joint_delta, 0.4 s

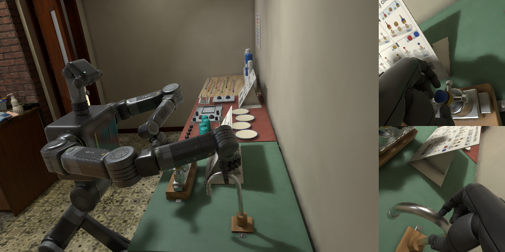R joints 96 25 -85 44 122 -82 -71, 611 -158 220, 3 0 -100, 1 100 0, 21, tips 15 21 124, 15 72 126, 6 44 75, -10 40 66, -21 39 60. L joints 103 20 -104 127 -117 98 -52, 378 53 142, 0 0 -100, -93 -36 0, 18, tips 17 -24 107, 17 -70 107, 6 -43 74, -10 -40 66, -21 -39 60. Torso joints 297. Base. Camera 664 -969 747, -19 91 -36, 98 16 -11

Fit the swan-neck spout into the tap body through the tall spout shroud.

R500498500496500499498492t500505500i500493500m500500500r500500500l500500500 L500500500500500500500501t500500500i500500500m500500500r500500499l500500500 B500500500
